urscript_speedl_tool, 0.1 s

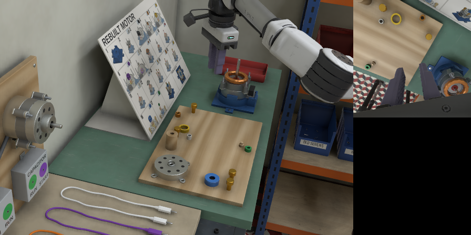R 147 553 1167, 0 100 1, -40 0 92, 25. Camera 737, 4 53 85, 100 -8 0

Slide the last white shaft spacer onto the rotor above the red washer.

speedl(in_tool([0.190, -0.144, 0.100, 0.02, -0.01, 0.10]), a=5)
rq_move(197)
